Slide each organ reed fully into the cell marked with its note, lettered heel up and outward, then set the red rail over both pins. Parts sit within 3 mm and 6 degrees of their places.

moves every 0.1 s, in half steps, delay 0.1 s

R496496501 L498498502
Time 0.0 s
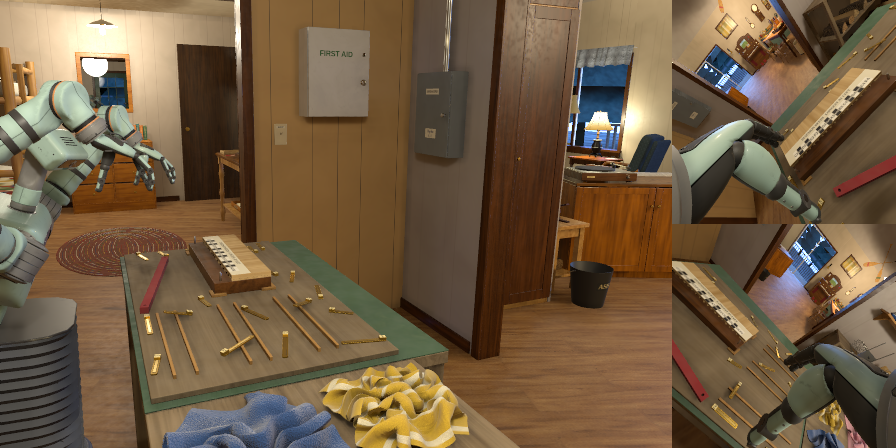C513 R388553530500600500592500539081t513490603i518589604m503590605e317552488 L368566635500600500408500461081t513510603i518411604m503410605e309537690

B500499500
L496496501 B500495500
R498498500 B501490500
B502486500
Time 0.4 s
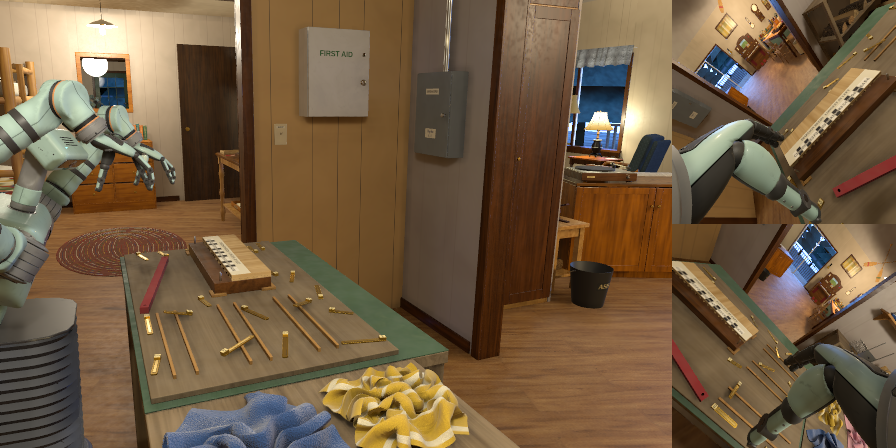C513 R389553530500600500592500539081t513490603i518589604m503590605e317552487 L369566635500600500408500461081t513510603i518411604m503410605e310537689

B502481500
L500498498 B502476500
B503472501
B504468501
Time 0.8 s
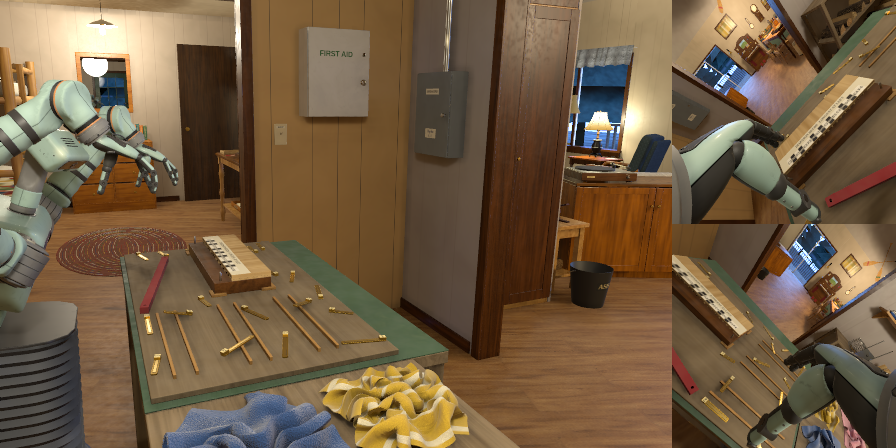C513 R393553521500600500592500539081t513490603i518589604m503590605e321552480 L373566626500600500408500461081t513510603i518411604m503410605e314537682

B504464500
B504460500
B504455501
B505451501
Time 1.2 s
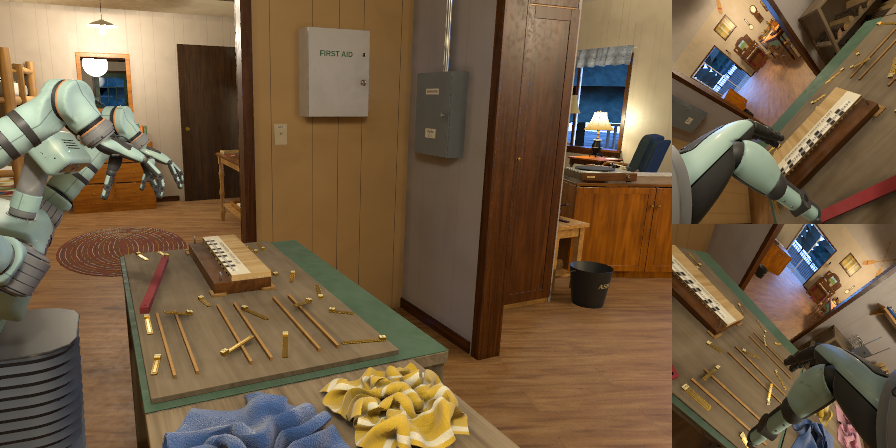C513 R403553505500600500592500539081t513490603i518589604m503590605e332552462 L382566610500600500408500461081t513510603i518411604m503410605e323537664

B505448500
B506445500
B506442501
B506439501
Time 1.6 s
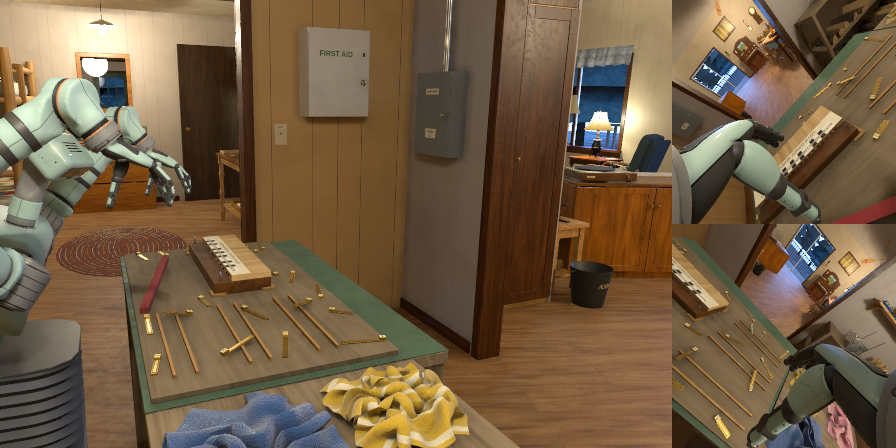C513 R413553486500600500592500539081t513490603i518589604m503590605e340552446 L392566591500600500408500461081t513510603i518411604m503410605e332537648

B506437501
B507435501
B507432501
B507430500
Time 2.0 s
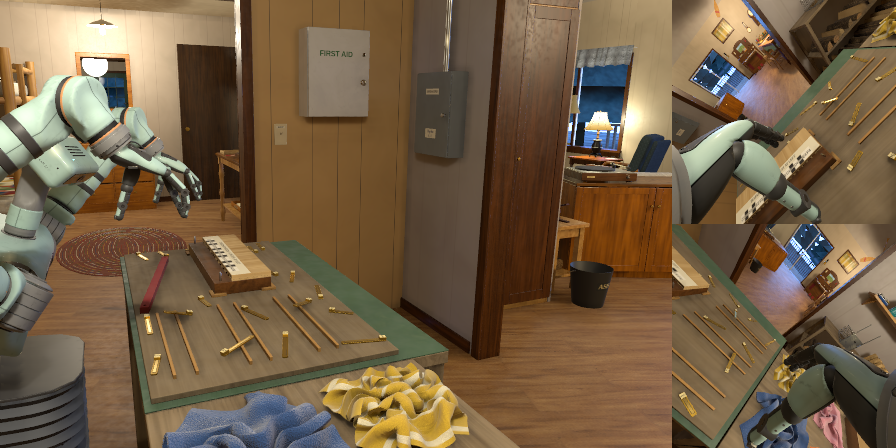C513 R427553462500600500592500539081t513490603i518589604m503590605e354552422 L406566567500600500408500461081t513510603i518411604m503410605e345537624

B508429500
B508428501
B508427501
B507426501
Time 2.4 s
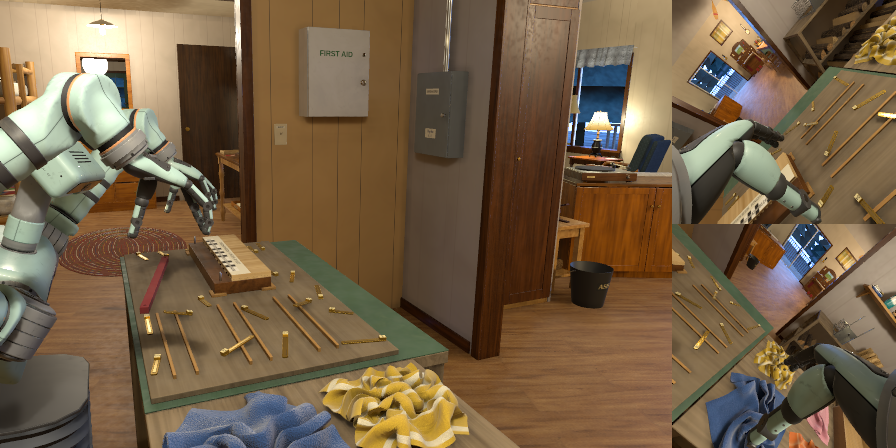C513 R443553434500600500592500539081t513490603i518589604m503590605e370552395 L422566539500600500408500460081t513510603i518411604m503410605e360537596

B507426501
B508426501
B508427501
B507428501
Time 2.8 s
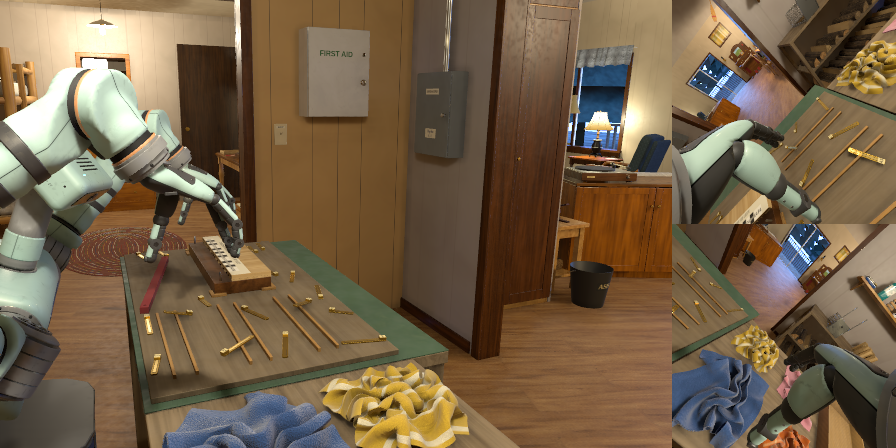C513 R459553406500600500592500540081t513490603i518589604m503590605e386552366 L437566510500600500408500460081t513510603i518411604m503410605e376537568

B507429501
B507429500
B507431500
B507433501
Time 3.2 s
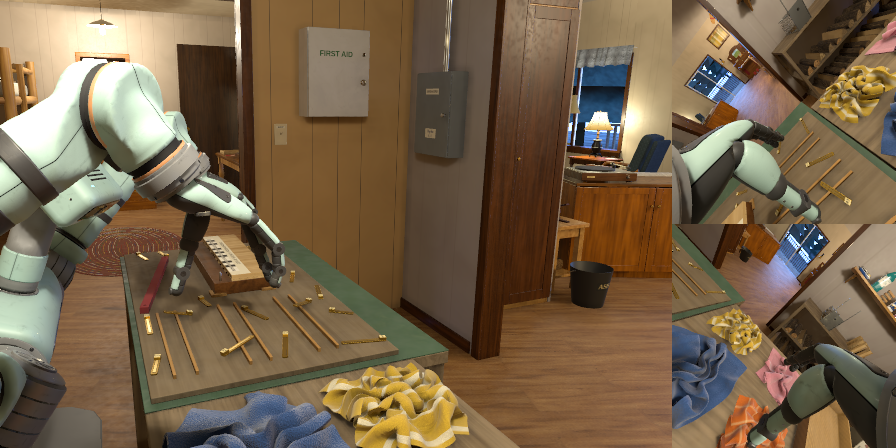C513 R474553379500600500592500540081t513490603i518589604m503590605e402552339 L453566483500600500408500460081t513510603i518411604m503410605e391537540

B507436501
B507438501
B506440501
B506443501
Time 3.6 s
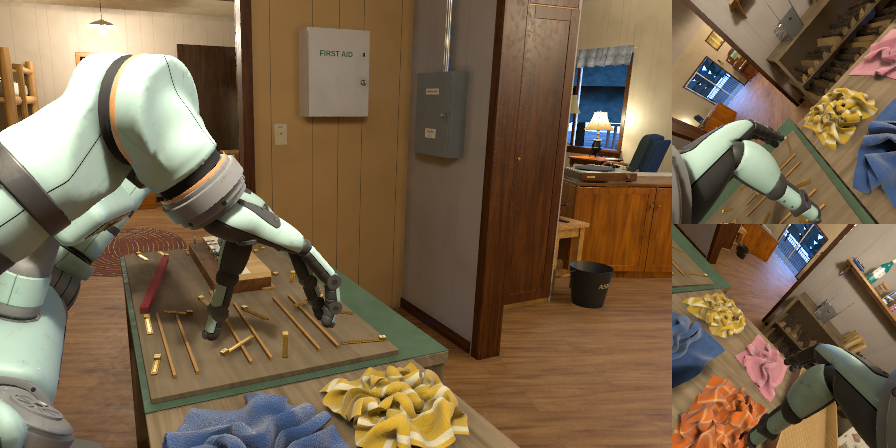C513 R490553352500600500592500540081t513490603i518589604m503590605e419552308 L468567456500600500409500460081t513510603i518411604m503410605e408537510

B506446500
B505450500
B504454501
B504457501
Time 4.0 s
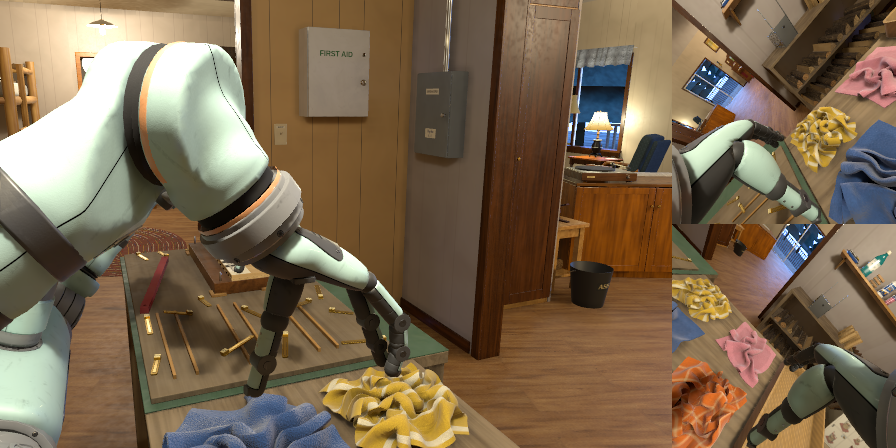C513 R500553334500600500592500540081t513490603i518589604m503590605e428552293 L478567438500600500409500460081t513510603i518411604m503410605e417537495

B504461500
B504465500
B503470500
B503474501
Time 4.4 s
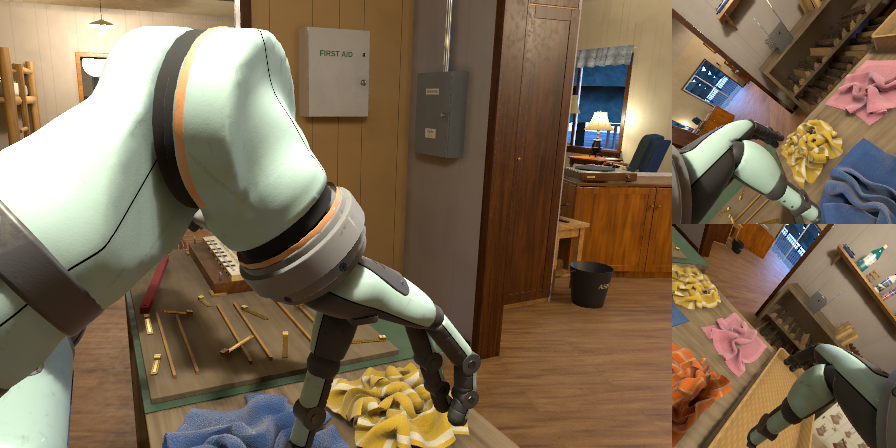C513 R508553320500600500592500540081t513490603i518589604m503590605e437552278 L486566424500600500409500459081t513510603i518411604m503410605e425537479

B502479501
B502483500
B501488500
B501492500
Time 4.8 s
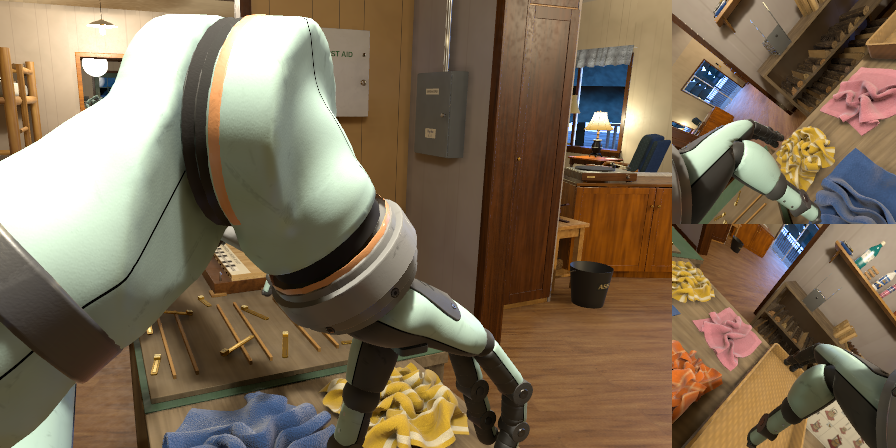C513 R513553312500600500591500540081t513490603i518589604m503590605e442552269 L491566417500600500409500459081t513510603i518411604m503410605e430538471

hold
hold
hold
hold
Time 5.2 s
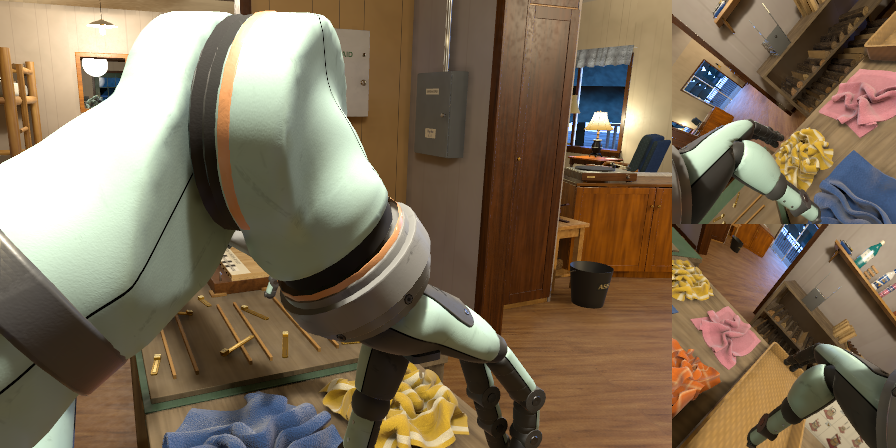C513 R513553311500600500591500540081t513490603i518589604m503590605e443552267 L491566416500600500409500459081t513510603i518411604m503410605e431537469

hold
hold
hold
hold
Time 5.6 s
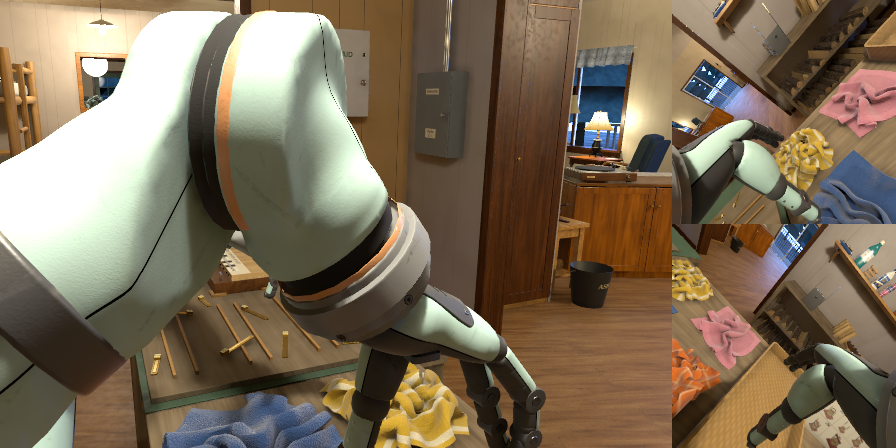C513 R514553311500600500591500540081t513490603i518589604m503590605e443552267 L491566416500600500409500459081t513510603i518411604m503410605e431537469

hold
Lm500501500
Li498500500m500513500
Li497500500m500540488
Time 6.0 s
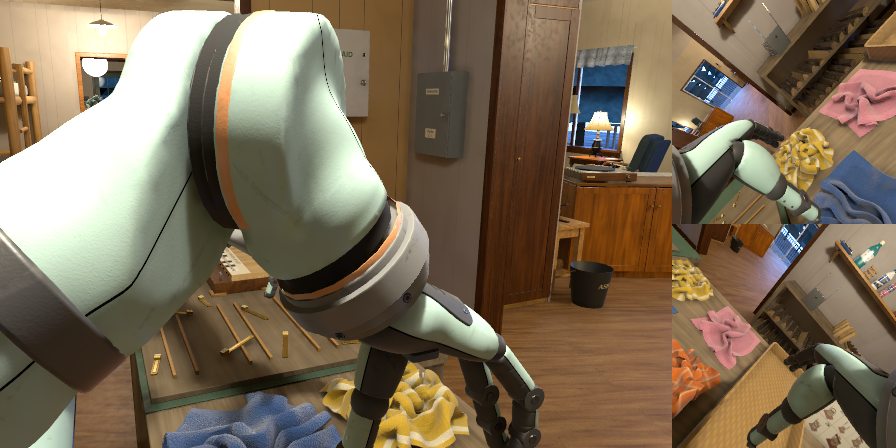C513 R513553311500600500591500540081t513490603i518589604m503590605e443552267 L491566416500600500409500459081t513510603i518411604m503411605e431537469

Li496500500m501547471
Lm502538460
Li498500500m502518467
hold
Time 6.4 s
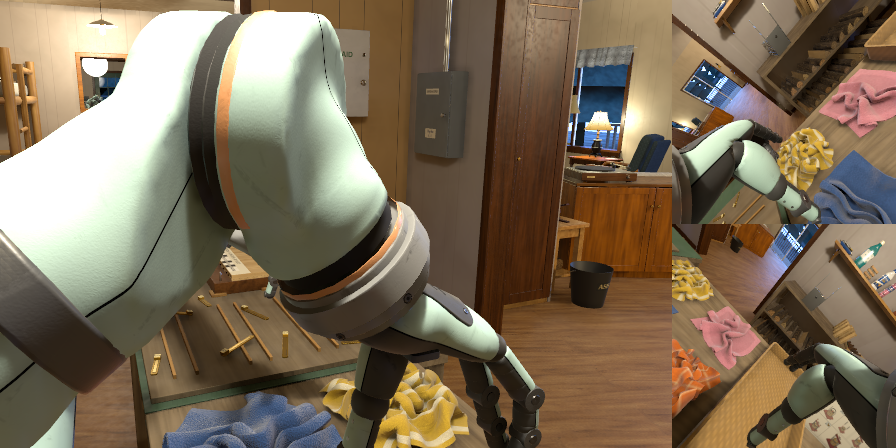C513 R513553311500600500591500540081t513490603i518589604m503590605e443552267 L491566416500600500409500459062t513510603i514411604m505461573e431537469

Lm500501494
hold
L500504514500496500500t500495501i499505501
L508516538498486500500t500489501i499511501
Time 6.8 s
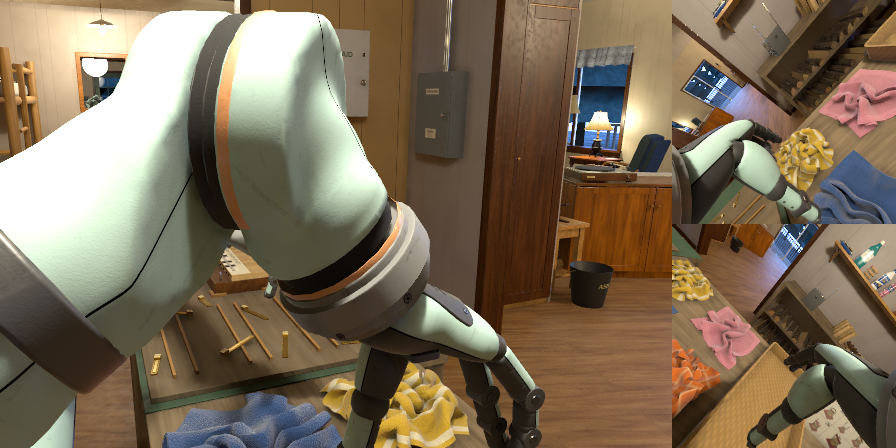C513 R513553311500600500591500540081t513490603i518589604m503590605e443552267 L491567416500600500409500459061t513511603i513411604m505463563e431537469

L517528563498476498500t500488501i500511501
L523538585498468498500t500487500i500512500
L526544597498464498500t500488500i500513500
L527546601498462498500t500488500i500513500
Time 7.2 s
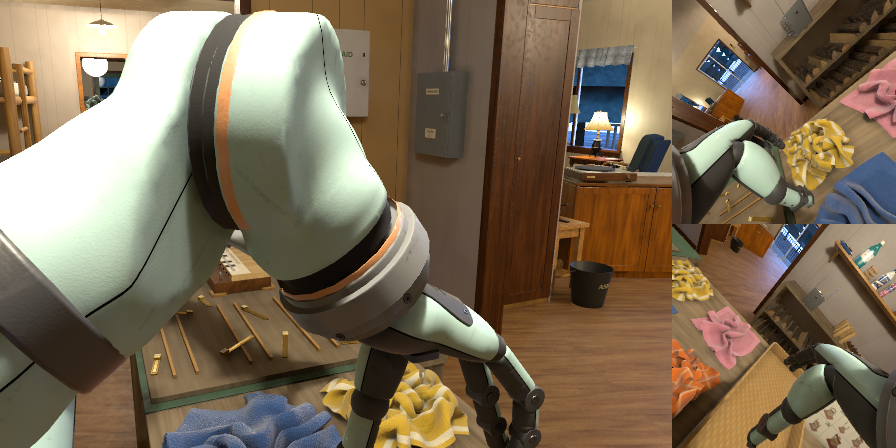C513 R513553311500600500591500540081t513490603i518589604m503590605e443552267 L497575434501600498421500439037t513495604i513427605m505463563e429542477

L527546603498462498500t500487500i500513500
L527546603498462498500t500489500i500510500
L527548601499462496500t500491500i500505500
L529548602499462496500t500498500i500504500
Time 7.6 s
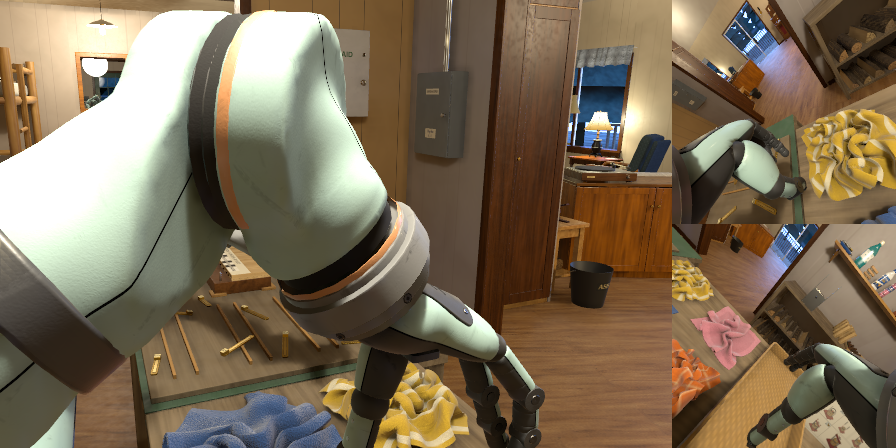C513 R513553311500600500591500540081t513490603i518589604m503590605e443552267 L503585453503600497439499421019t513483605i513440605m505463563e428547482

L529548602499462496500t500497500
L527546601499460496500t500493498i501510498m500500499
L527546601501460496500t500499500i500501500m500500499
L529548602501462496500m501500500
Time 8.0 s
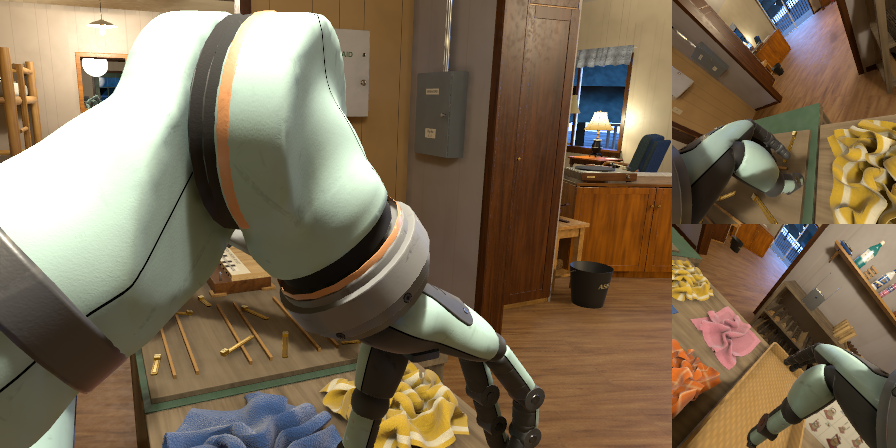C513 R513553311500600500591500540081t513490603i518589604m503590605e443552267 L509596476506600497465499406010t513477604i513445605m505463562e430554487

L529548600501462496500t500502501m500500501
L527548599501462494500
L527546599501462494500
L528544597501462494500
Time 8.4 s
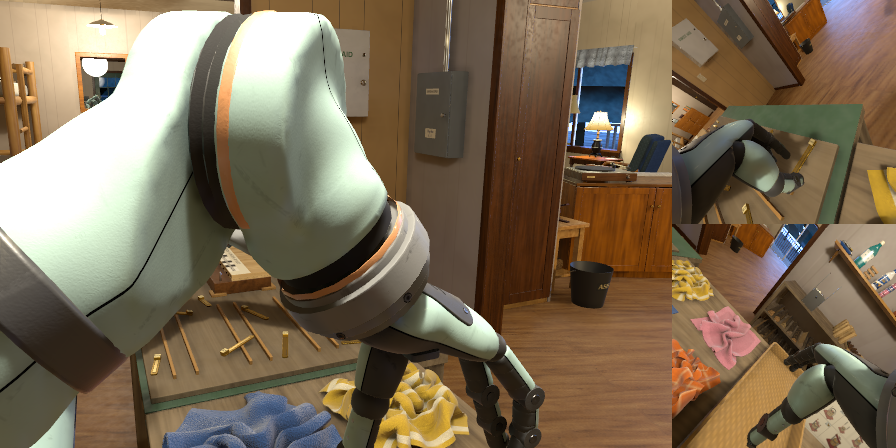C513 R513553311500600500591500540081t513490603i518589604m503590605e443552267 L516607498509600498493499400013t513479605i513443605m505463563e435561489

L525540587503466496500
L522532570503474496500
L513520545503482496500
L503506519
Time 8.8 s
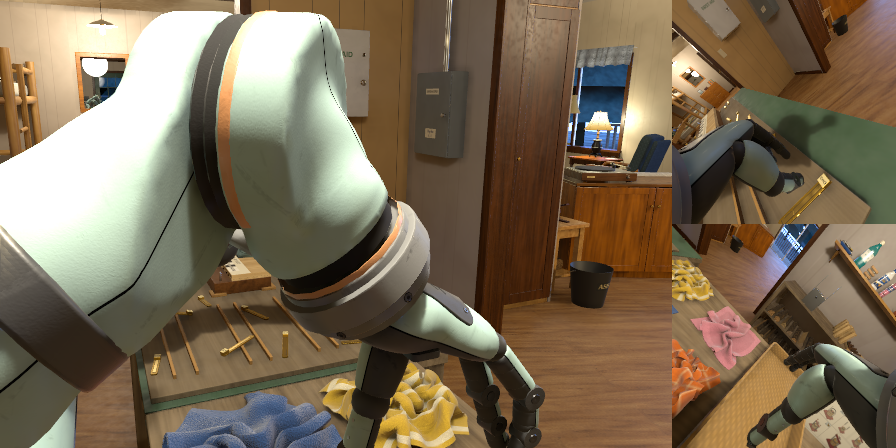C513 R514553311500600500591500540081t513490603i518589604m503590605e443552267 L522616517511599502517500402013t513479605i513443605m505463563e445572485

hold
L498496498
hold
hold
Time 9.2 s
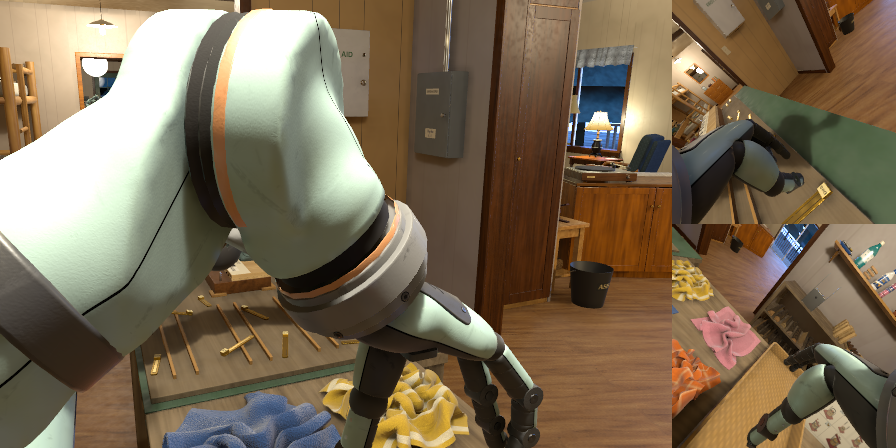C513 R513553311500600500591500540081t513490603i518589604m503590605e443552267 L522616517512599502518500402013t513479605i513443605m505463563e445572485

hold
L496496499
L494492499
hold
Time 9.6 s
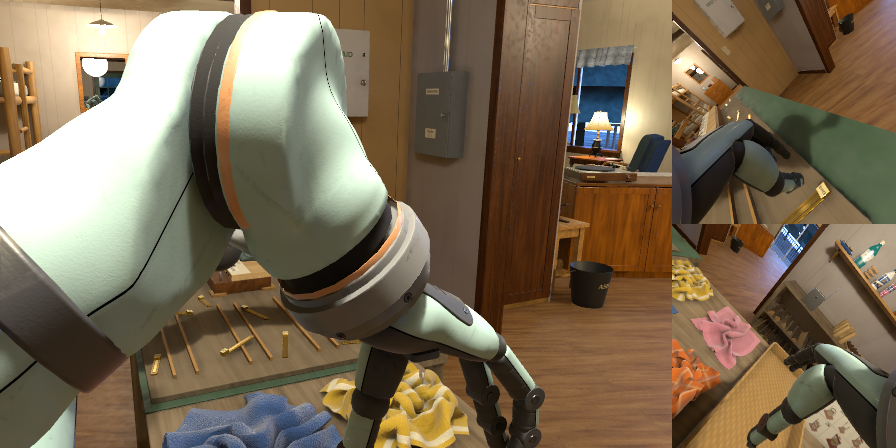C513 R513553311500600500591500540081t513490603i518589604m503590605e443552267 L522616517512599502518500402013t513479605i513443605m505463563e445572485

hold
hold
L506510487498498500500t500496500i500502500m500500499
L512522474t501491498i501507498m500500498
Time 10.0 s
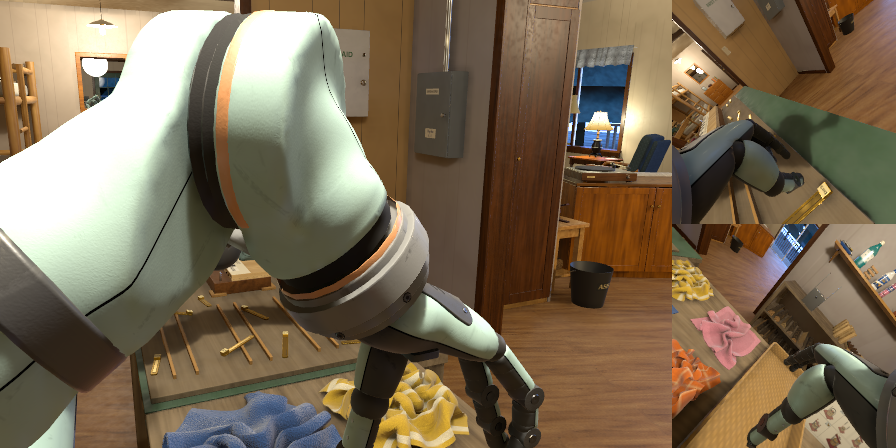C513 R513553311500600500591500540081t513490603i518589604m503590605e443552267 L523617516512599502518500402013t513478605i513443605m505463563e446572484

L514528472500496500500t500496499i500502499m500500499
L512532476t500501500i499500500
L504528486m500500501
L499518496
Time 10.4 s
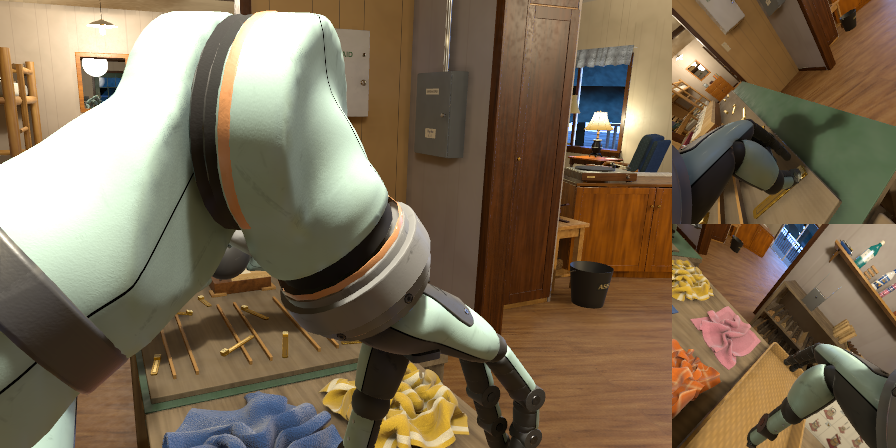C513 R514553311500600500591500540081t513490603i518589604m503590605e443552267 L526623511512599502520500402008t513475604i513445605m505463562e449575482

L496508499
hold
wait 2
L498498500t500503500i500498500
L498502500
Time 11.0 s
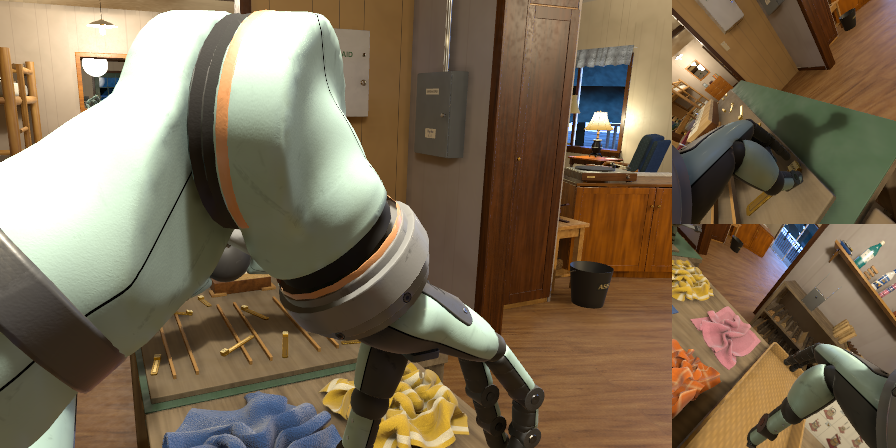C513 R513553311500600500591500540081t513490603i518589604m503590605e443552267 L526625511512599502520500402010t513476604i512444605m505463562e450576482

L498504500t500502500
L496504499
L496504499
L496504501
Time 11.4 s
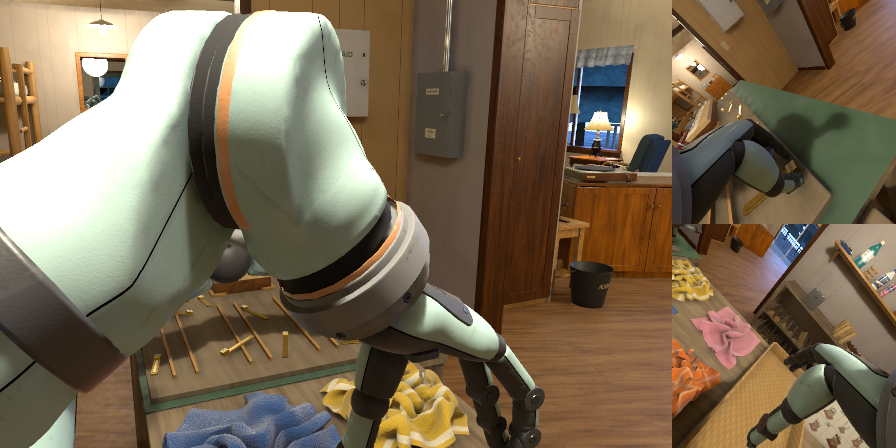C513 R513553311500600500591500540081t513490603i518589604m503590605e443552267 L526627511512599502520500402013t513479604i513443605m505463562e450577482

L496504501
L496506499
L498508500
L498498502
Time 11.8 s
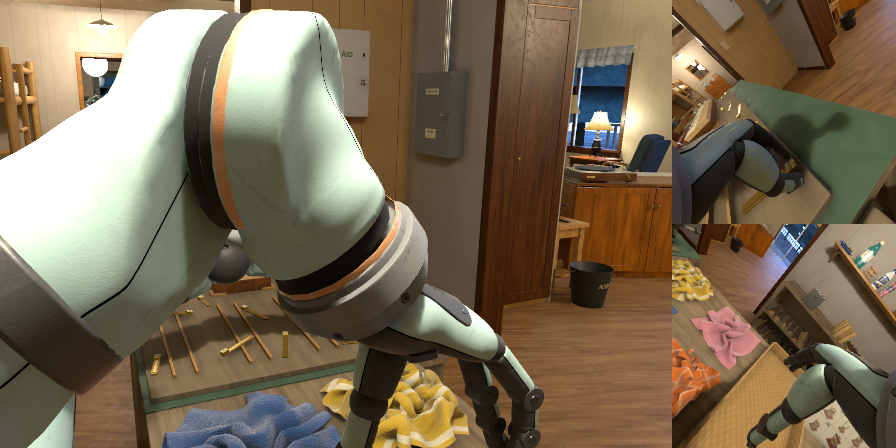C513 R513553311500600500591500540081t513490603i518589604m503590605e443552267 L526627511512599502520500402013t513479604i513442605m505463562e450577482

Lt499501500
hold
hold
hold
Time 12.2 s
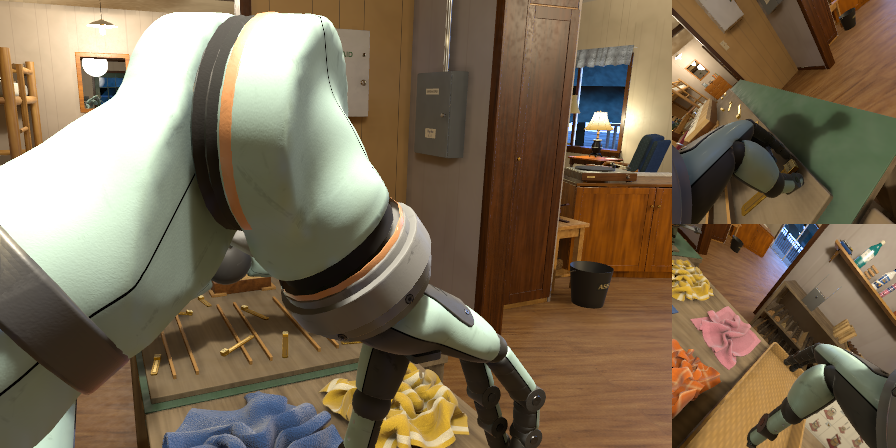C513 R514553311500600500591500540081t513490603i518589604m503590605e443552267 L526627511512599502520500402014t513479604i513443605m505463562e450577482

hold
Lt500496500i500504500
L496500499502500498500
Lt500495500
Lt500495500i500505500
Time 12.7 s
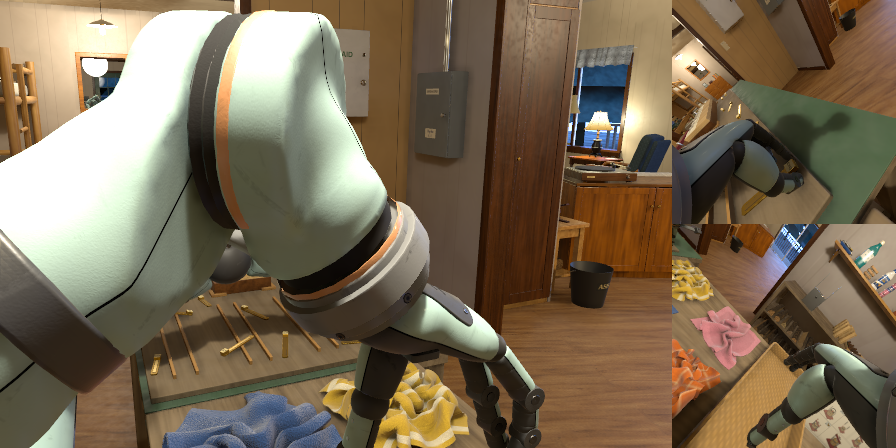C513 R513553311500600500591500540081t513490603i518589604m503590605e443552267 L526627511512599503520500402012t513478604i513444605m505463562e450577482

Lt500495500
Lt500495500i501504500
Lt500494499i501505500
Lt500493499i501505500
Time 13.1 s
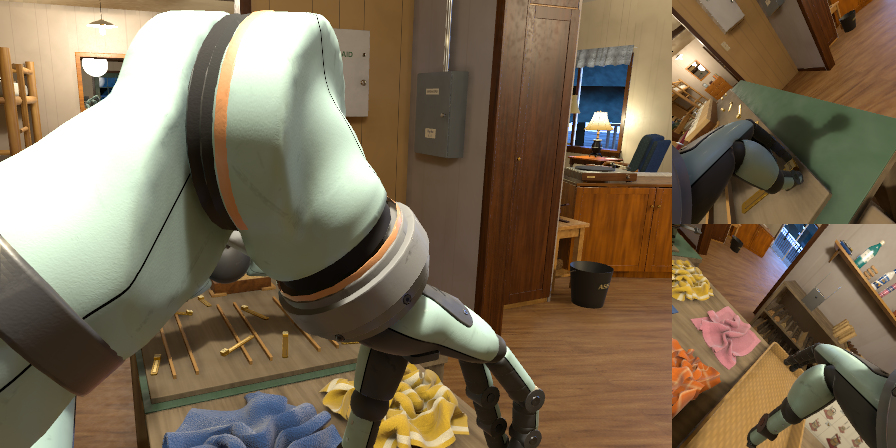C513 R513553311500600500591500540081t513490603i518589604m503590605e443552267 L526627510512599503520500402008t513476605i513449605m505463562e450577482

Lt500492499i500505500
L497498504i500505500
L497484504t500495499i500503499
L496464501t500492497i501507497m500500498
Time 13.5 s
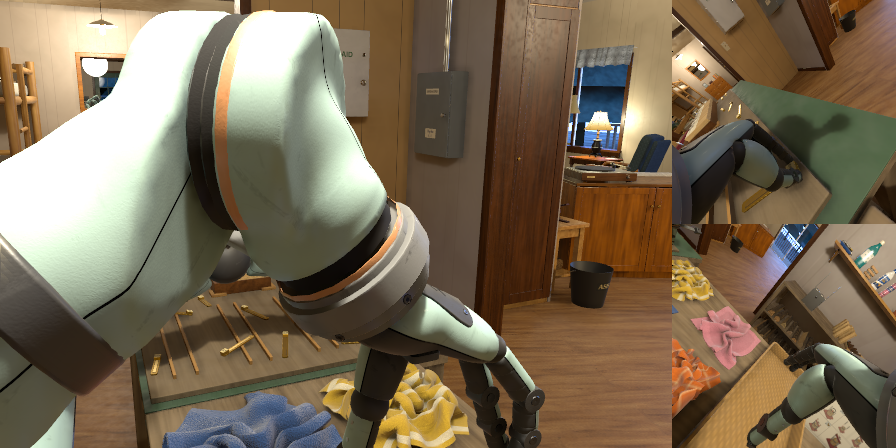C513 R513553311500600500591500540081t513490603i518589604m503590605e443552267 L526627511512599503520500402003t513473605i513452606m505463562e450577482

L494434499t501492497i502509496m500500497
L494412499t501490497i502511496
L496410499m500500497
L496424499i501509497m500500497
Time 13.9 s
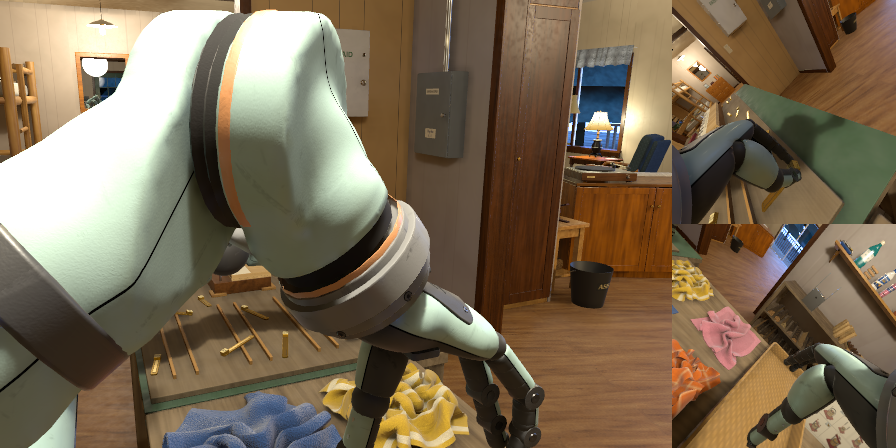C513 R513553311500600500591500540081t513490603i518589604m503590605e443552267 L526612511513599503520500402002t513473605i514453605m505463560e449570479

L496456499
hold
L498496500m500500497
hold
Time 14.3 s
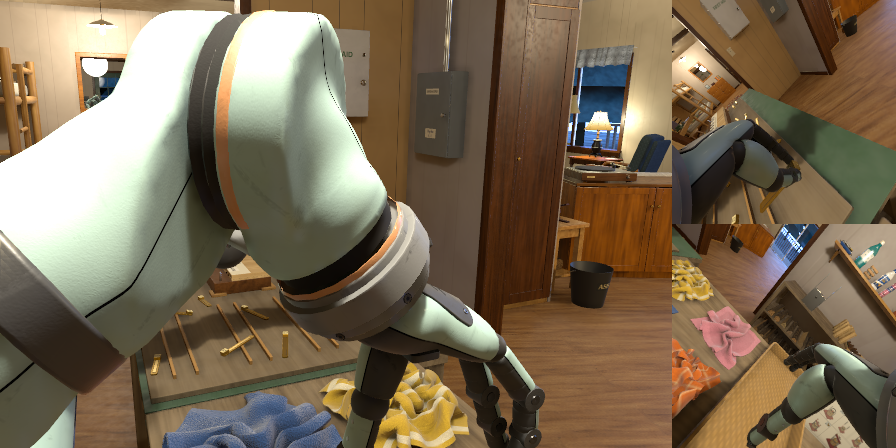C513 R513553311500600500591500540081t513490603i518589604m503590605e443552267 L526605511512599503520500402002t513473605i513453606m505463557e450569478

hold
Lm500500498
hold
L494500501
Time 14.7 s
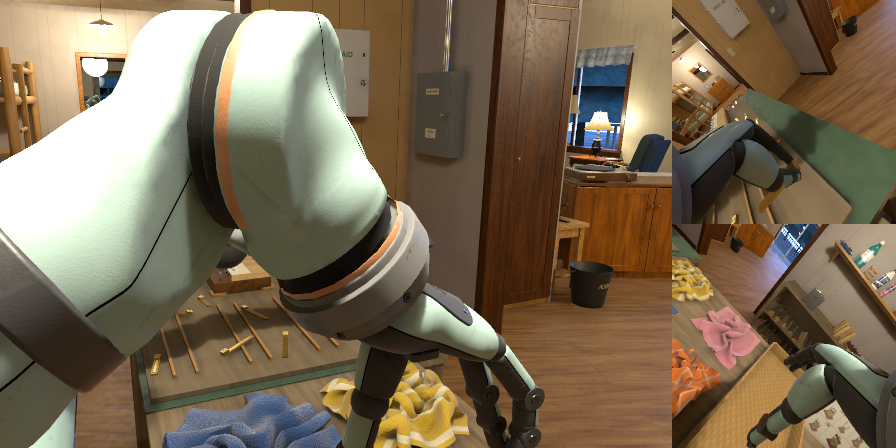C513 R513553311500600500591500540081t513490603i518589604m503590605e443552267 L526604511512599503520501402002t513473605i513453606m505463554e450569478

hold
hold
hold
R494490499 L494488499
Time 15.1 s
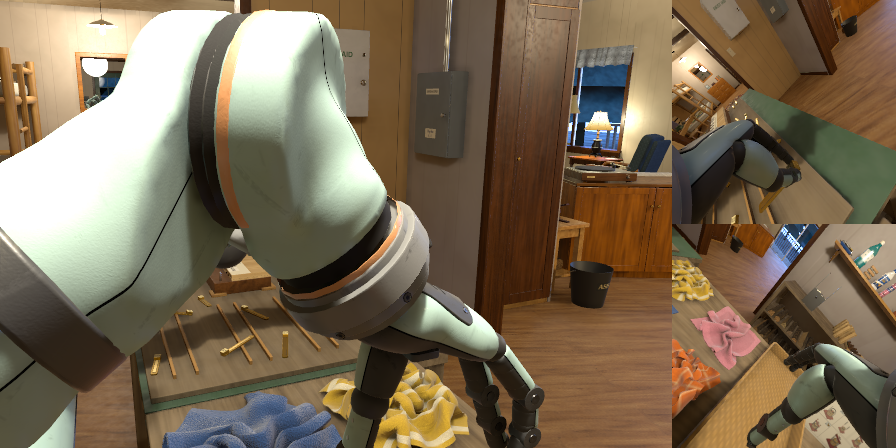C513 R513553311500600500591500540081t513490603i518589604m503590605e443552267 L526605511512599503520501402002t513473605i513453606m505463554e450569478

R490472498500500498500e501478496 L492468499500500498500e503480482
R490456498e498456490 L492450499e505464470
R490448497e500444488 L490444497e510464459
R496458499e507448491 L492460497e519480452
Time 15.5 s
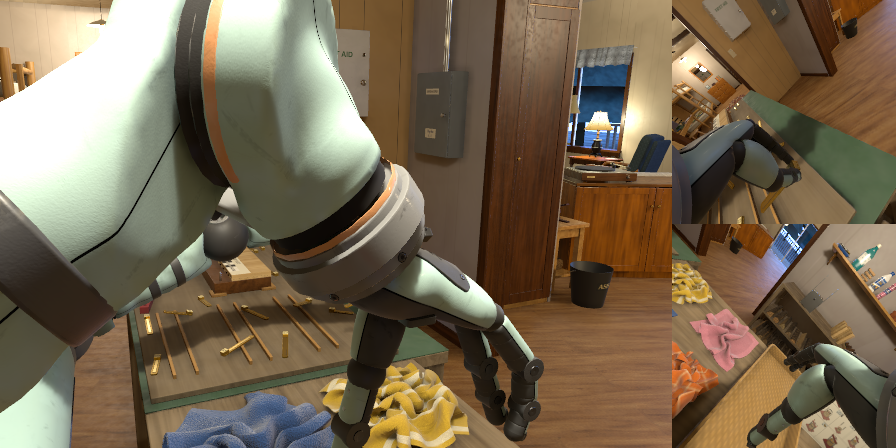C513 R513548311501600500591499540081t513490603i518589604m503590605e442547267 L526598511513599503520501402002t513473605i513453606m505463554e449563476

R506472503e511456492 L500478500e524494449
R511492506500500502500 L504500503500500502500e524510459
L502510502e515514480
R499500504
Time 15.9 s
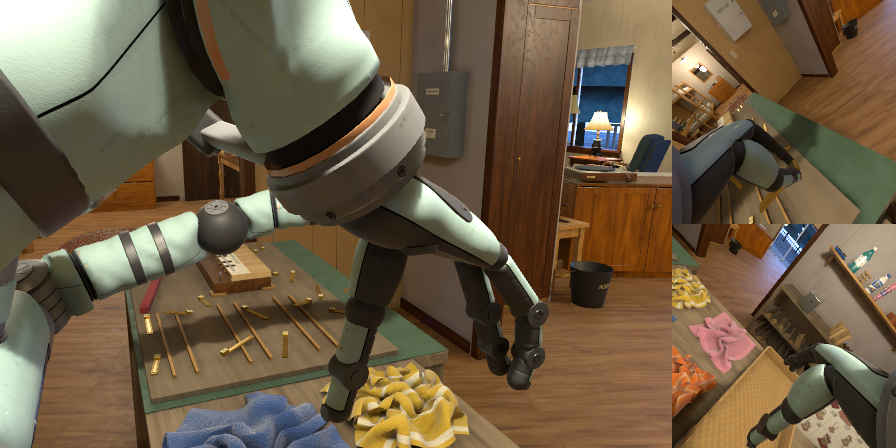C513 R513542311499600500592500540081t513490603i518589604m503590605e443538265 L525593510512599503520500402002t513473605i513453606m505463554e453561466

hold
hold
hold
B500502500
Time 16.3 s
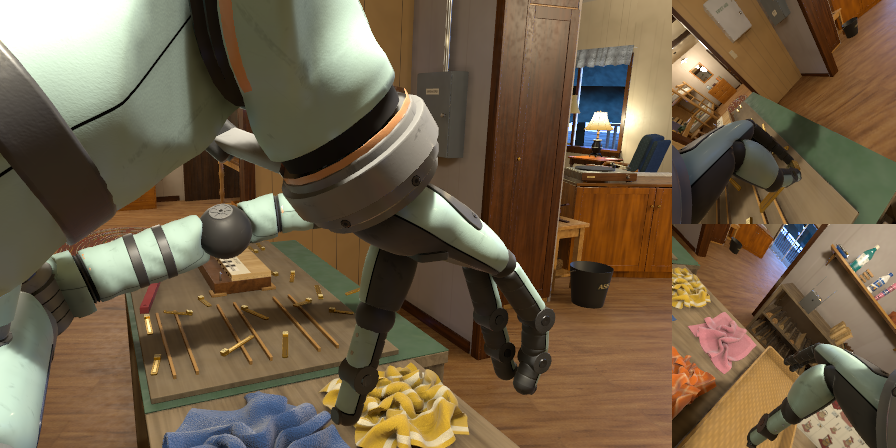C513 R514542311500600500592500540081t513490603i518589604m503590605e442538265 L526594511512599503520500402002t513473605i513453606m505463554e453560467

B500507500
R497496504 B500513500
B499518500
B499524500
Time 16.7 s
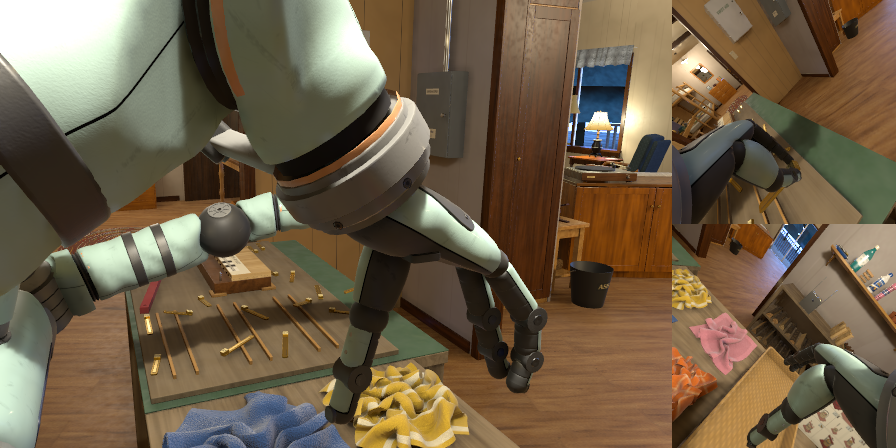C513 R513542313500600500591500540081t513490603i518589604m503590605e441538268 L525593513512599503520501402002t513473605i513453606m505463554e451560469

B499530500
B499535500
L494498501 B499540500
B499544500
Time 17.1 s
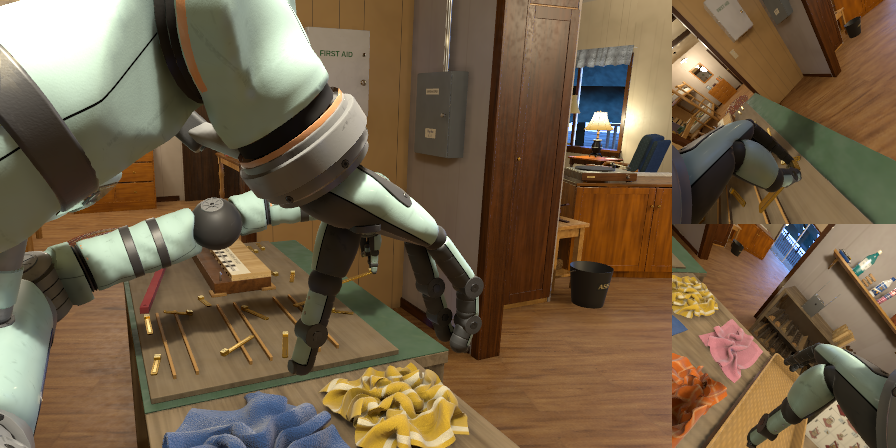C513 R507542325500600500591500540081t513490603i518589604m503590605e436538279 L519593525512599503520501402002t513473605i513453606m505463554e446560481

B498549500
B498553500
B498557500
B498561500
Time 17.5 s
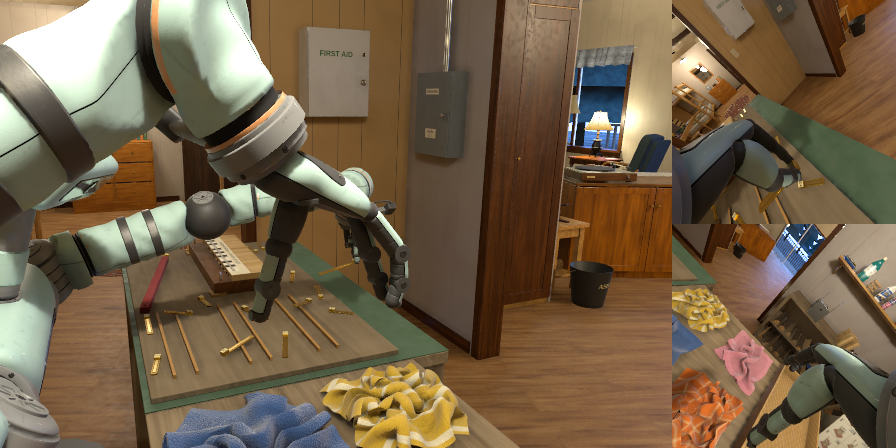C513 R498542344500600500592500540081t513490603i518589604m503590605e426538298 L510593544512599503520501402002t513473605i513453606m505463554e437560500

B498564500
B498566501
B498568501
B498570500
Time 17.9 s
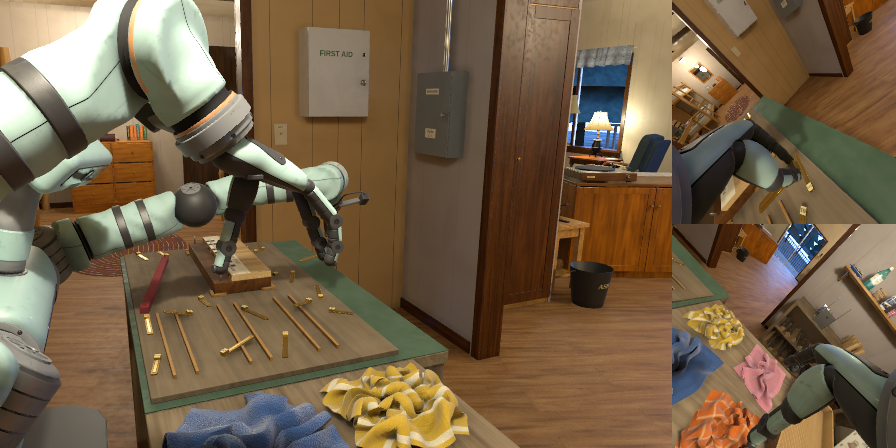C513 R486542370500600500591500540081t513490603i518589604m503590605e415538323 L498593569512599503520500402002t513473605i513453606m505463554e425560525

B498571500
B498573500
B498573500
B497573500
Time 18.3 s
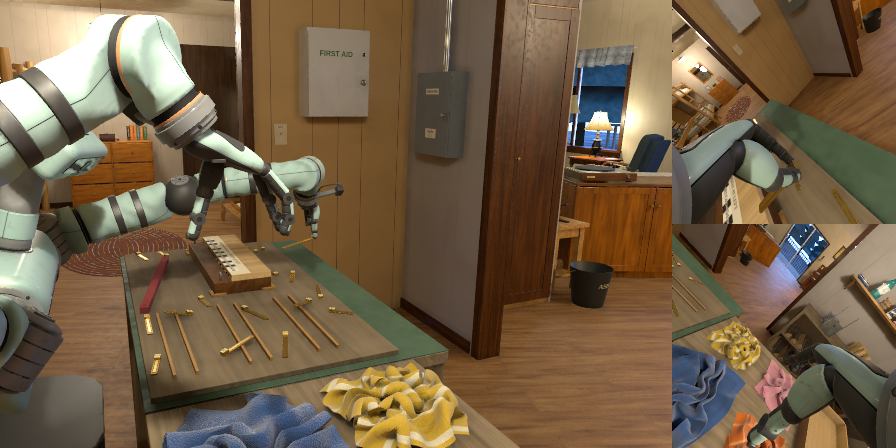C513 R472542398500600500591500540081t513490603i518589604m503590605e401538351 L484593597512599503520501402002t513473605i513453606m505463554e411560553

B497573500
B498572500
B498570500
B498568500
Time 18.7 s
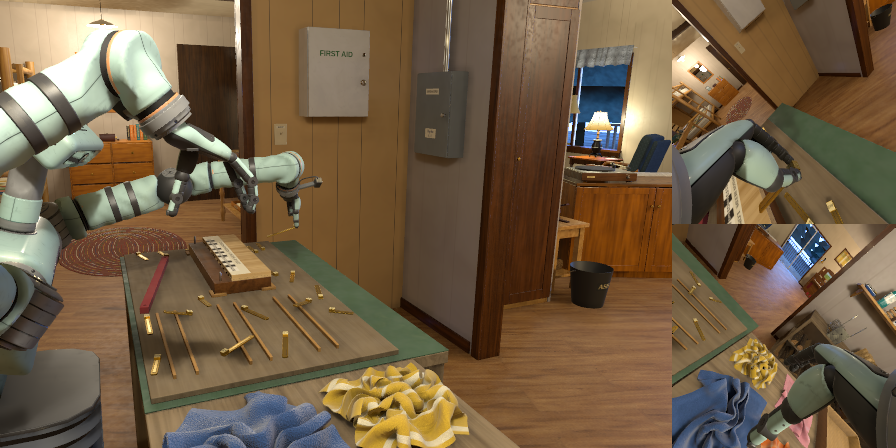C513 R456542431500600500591500540081t513490603i518589604m503590605e384538387 L468593630512599503520500402002t513473605i513453606m505463554e394560589

B498566500
B498564501
B498561501
B498557500
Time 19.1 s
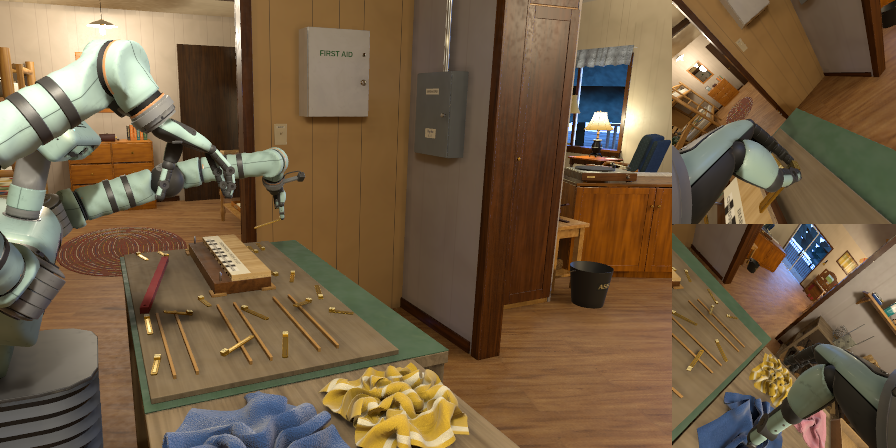C513 R444542457500600500591500541081t513490603i518589604m503590605e371538413 L456593656512599503520500402002t513473605i513453606m505463554e381560615

B498553500
B499549500
Li502510497m500499499 B499544500
B499540500
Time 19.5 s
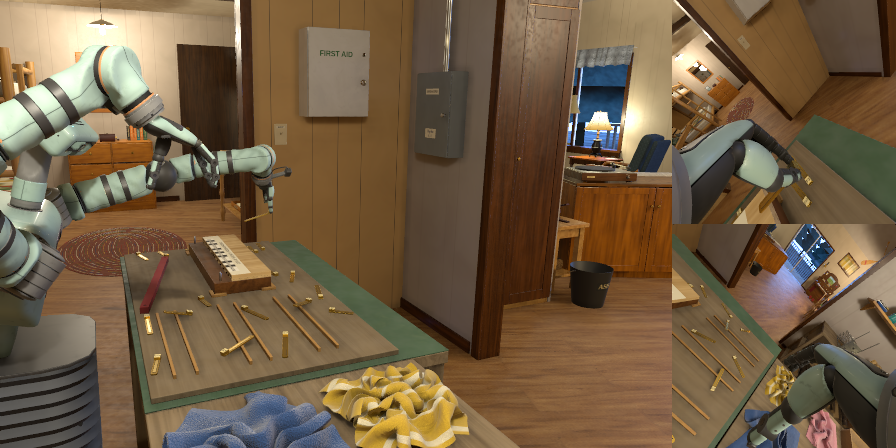C513 R434542476500600500591500541081t513490603i518589604m503590605e364538428 L446593675512599503520500402002t513473605i513453606m505463554e374560630

B499535500
B499530500
B499524500
B499519500
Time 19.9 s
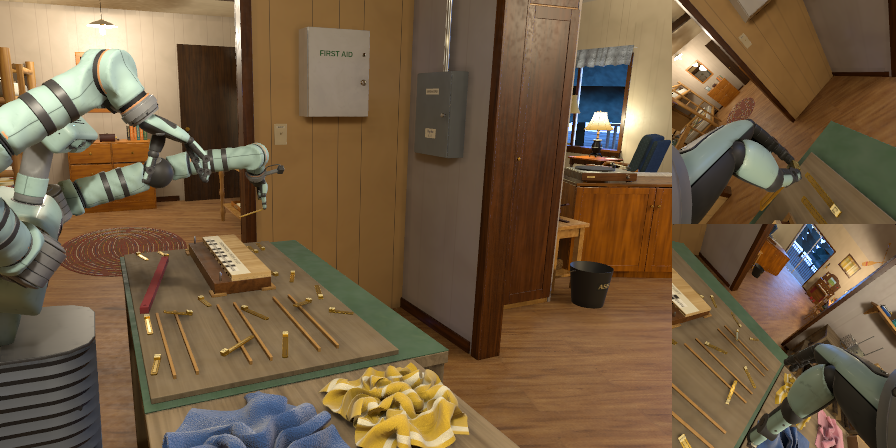C513 R428542490500600500591500541081t513490603i518589604m503590605e357538443 L440594689512599503520500402003t513473605i514453606m505462553e367560644

B500513500
B500507500
hold
hold
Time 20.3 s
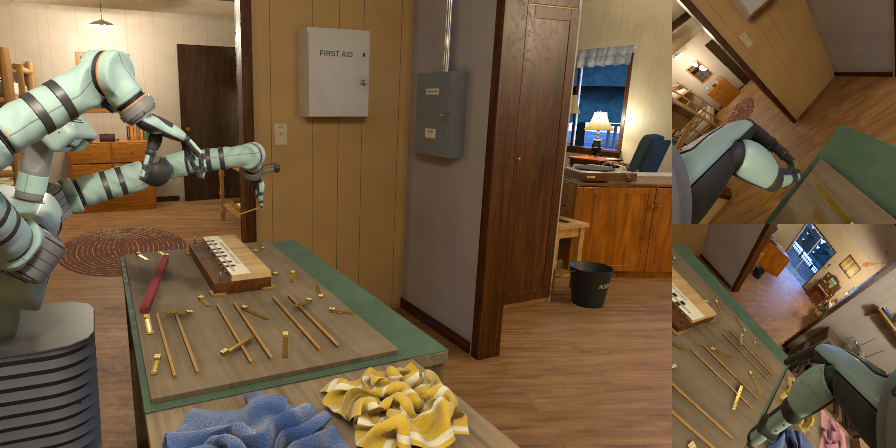C513 R425542496500600500591500541081t513490603i518589604m503590605e354538448 L437594695512599503520500402003t513473605i514453606m505462553e364560650

hold
hold
hold
L483494493500514500500
